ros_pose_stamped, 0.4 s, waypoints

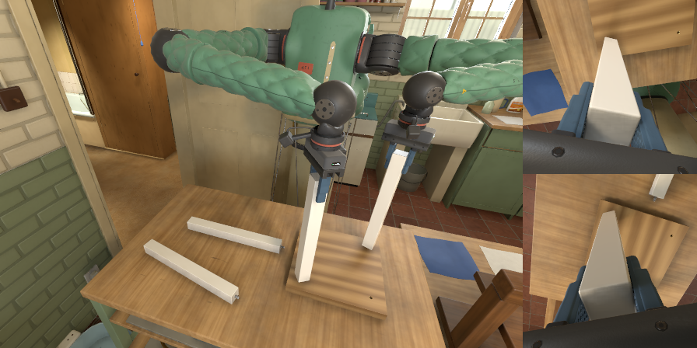R 740 179 351, 0 0 -100, -80 -60 0, 36. L 516 352 352, 0 0 -100, -26 -97 0, 36. Camera 1242 252 700, -78 -34 -53, -41 91 3
right_pose: {position: {x: 0.7396, y: 0.1790, z: 0.3514}, orientation: {x: -0.894, y: 0.448, z: 0.000, w: 0.001}}
right_gripper: {position: 0.0359}
left_pose: {position: {x: 0.5165, y: 0.3516, z: 0.3520}, orientation: {x: -0.992, y: 0.129, z: -0.001, w: 0.001}}
left_gripper: {position: 0.0358}

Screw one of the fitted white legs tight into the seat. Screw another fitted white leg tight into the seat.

right_pose: {position: {x: 0.7398, y: 0.1795, z: 0.3508}, orientation: {x: -0.951, y: 0.311, z: 0.000, w: 0.000}}
right_gripper: {position: 0.0584}
left_pose: {position: {x: 0.5160, y: 0.3524, z: 0.3513}, orientation: {x: -1.000, y: -0.015, z: -0.002, w: -0.003}}
left_gripper: {position: 0.0626}
